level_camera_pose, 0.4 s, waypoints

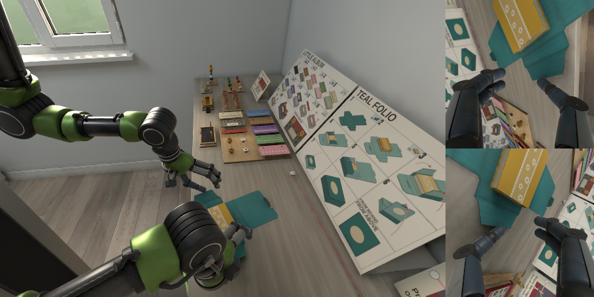R 24 503 243, 44 70 56, 32 -70 63, 48, tips 0 -33 145, 12 32 146, -12 33 147. L -55 492 430, 70 71 -9, -68 70 22, 52, tips 0 38 146, 12 -31 146, -12 -31 146. Base. Camera 1346, -2 63 77, 100 3 0
R506626311544570556532430563048t500500500i500500500m500500500 L486623357570571491432570522052t500500500i500500500m500500500 B500500500

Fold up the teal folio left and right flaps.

R506626311543570556533429563047t500502500 L488620354570571491432570521045t500492500
